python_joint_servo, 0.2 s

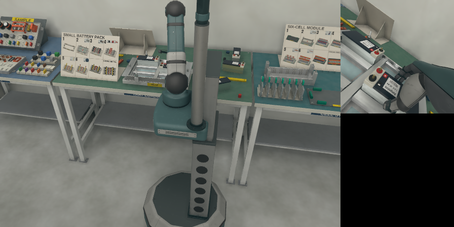R joints 79 32 117 -7 15, 186 -534 945, 16 -1 -99, -1 -100 0, 61, tips 15 8 125, 22 85 125, 4 85 126. Torso joints 683. Base. Camera -136 1198 1947, 15 -77 -63, -98 -18 -1
arm.servo_j([1.382, 0.561, 2.042, -0.128, 0.256])
arm.gripper.move(0.061)
arm.move_thumb(0.015, 0.008, 0.125)
arm.move_index(0.022, 0.085, 0.125)
arm.move_middle(0.004, 0.085, 0.126)
torso.move(0.683)
base.move(0.000, 0.000, 0.000)

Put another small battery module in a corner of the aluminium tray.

arm.servo_j([1.382, 0.512, 2.043, -0.080, 0.256])
arm.gripper.move(0.062)
arm.move_thumb(0.015, 0.007, 0.125)
arm.move_index(0.022, 0.087, 0.125)
arm.move_middle(0.004, 0.087, 0.126)
